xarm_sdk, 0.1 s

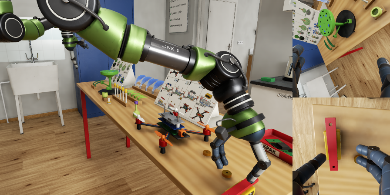R 471 -498 853, 0 1 -100, 0 100 1, 53, tips 0 -36 145, 12 35 146, -12 34 146. L 482 494 1065, 59 41 -70, -58 -39 -72, 126, tips 0 75 145, 12 -74 147, -12 -74 147. Base. Camera 52 -688 1148, 59 76 -27, 79 -62 -1
right.set_servo_cartesian([471.1, -498.2, 853.0, 179.4, 0.2, 179.8])
right.set_gripper_position(360)
right.move_thumb(0.0, -36.0, 145.4)
right.move_index(11.5, 34.5, 146.4)
right.move_middle(-11.5, 34.4, 146.5)
left.set_servo_cartesian([481.6, 493.5, 1065.1, -134.2, 0.2, -55.6])
left.set_gripper_position(850)
left.move_thumb(0.0, 75.2, 145.4)
left.move_index(11.5, -74.1, 146.5)
left.move_middle(-11.5, -74.1, 146.5)
base.move(0.0, 0.0, 0.0)

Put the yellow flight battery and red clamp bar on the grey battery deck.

right.set_servo_cartesian([465.0, -516.7, 847.2, 179.8, -0.1, 175.2])
right.set_gripper_position(361)
right.move_thumb(0.0, -36.2, 145.4)
right.move_index(11.5, 34.0, 146.4)
right.move_middle(-11.5, 33.9, 146.5)
left.set_servo_cartesian([481.6, 493.5, 1065.1, -134.3, 0.2, -55.6])
base.move(0.1, 0.0, 0.0)
